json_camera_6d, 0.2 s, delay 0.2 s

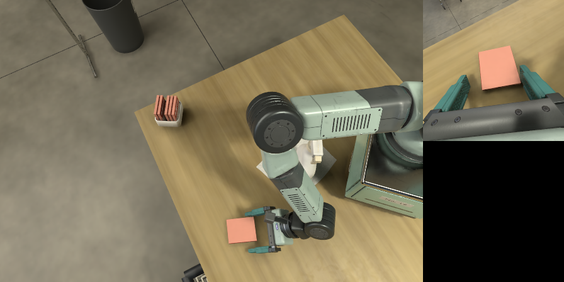R 122 271 976, -69 31 66, -6 -92 38, 94. Camera 1035, -10 -38 -92
{"arm": {"position": [0.122, 0.271, 0.976], "rotation": [-0.726, -0.223, -0.651, -0.057, -0.923, 0.380], "gripper": 0.094}}

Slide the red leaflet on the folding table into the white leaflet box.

{"arm": {"position": [0.123, 0.269, 0.977], "rotation": [-0.706, -0.227, -0.671, -0.065, -0.923, 0.380], "gripper": 0.094}}
